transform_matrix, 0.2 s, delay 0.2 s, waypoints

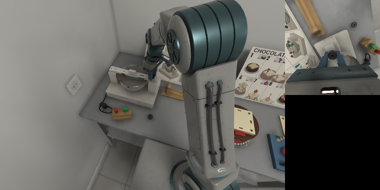R 474 283 180, 0 0 -100, -95 31 0, 27. Base. Camera -9 173 719, 53 18 -83, 33 -95 0
matrix: -0.315 -0.949 -0.004 0.474 -0.949 0.315 0.002 0.283 -0.001 0.004 -1.000 0.180; gripper: 0.027
base: 0.000 0.000 0.000

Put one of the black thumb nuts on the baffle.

matrix: -0.857 -0.516 -0.003 0.475 -0.516 0.857 0.006 0.285 0.000 0.007 -1.000 0.181; gripper: 0.017
base: 0.000 0.000 0.001
